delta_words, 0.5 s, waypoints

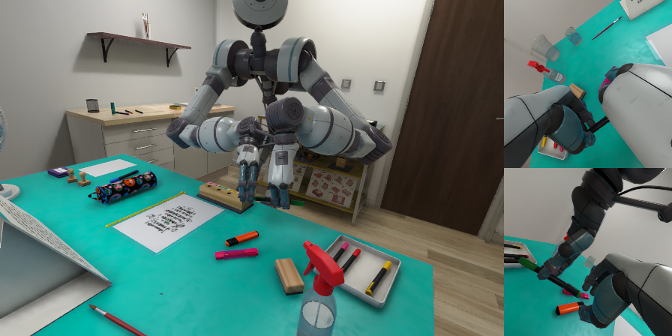R 8 347 698, -2 92 -39, -14 -39 -91, 30, tips 22 33 153, 34 83 154, 9 84 155. L 112 342 675, 23 92 31, 13 -34 93, 7, tips 21 -43 153, 33 -71 155, 9 -71 154. Base. Camera 466, 2 34 94, 100 -6 0

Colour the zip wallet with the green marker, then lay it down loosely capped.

R left 111 up 1 away 19 tipnear 7 tipleft 2 open 1t500499500i500501500m500501500 L right 14 down 47 away 9 tipnear 9 cw 13 tipleft 9 close 7t501485495i498509497m500506498 B500500500
